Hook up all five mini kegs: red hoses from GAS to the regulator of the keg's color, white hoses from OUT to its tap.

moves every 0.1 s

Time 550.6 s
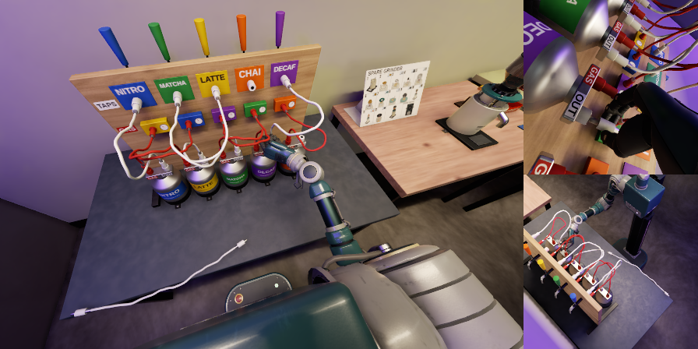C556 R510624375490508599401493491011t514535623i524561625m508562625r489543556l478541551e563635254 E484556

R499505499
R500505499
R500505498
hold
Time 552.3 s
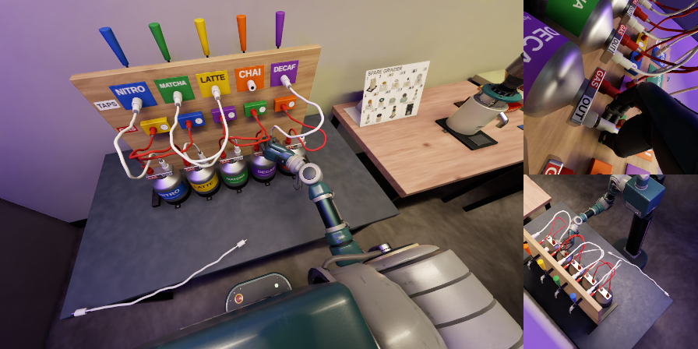C556 R510626376490508599401493491013t514533624i524561625m507562625r489543556l478541551e563635254 E484556

R500499499500500500500t500499500i500501500
R499497499501500501500t500499500i500502500m501502500
R498494499502500503500t500498500i500502500m501502500
R498494500t499497500i500503500m500503500
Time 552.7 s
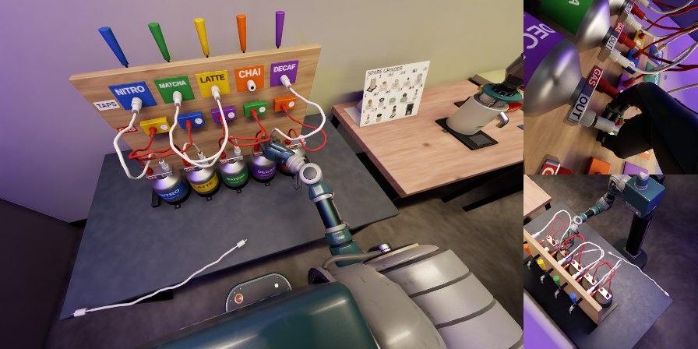C556 R510625375490506599401490491018t514531624i524564625m508565625r489543556l478541551e563635254 E484556

Ri500501500m500502500
Rt500497500m499500500r500498502l500499502
Rt501498500m499500500r500499504l500499503
Ri500501500r500498507l501497504
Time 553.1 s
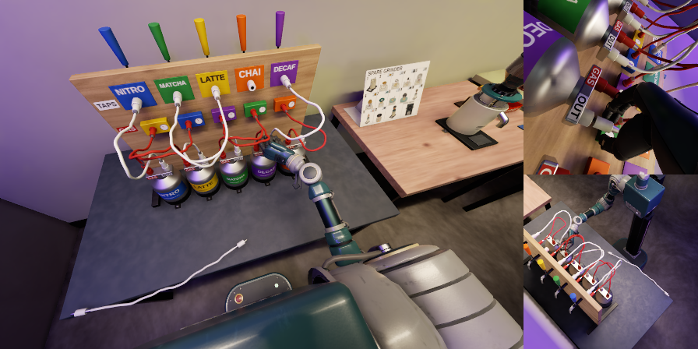C556 R510625376490506599401490491022t514528624i524565625m507566625r490542559l478540553e563635254 E484556

Rm499500500l501499505
R499499498501500500500r500500504
R499499496505500500500r500500502l500500503
R500500495508500501500r500500502
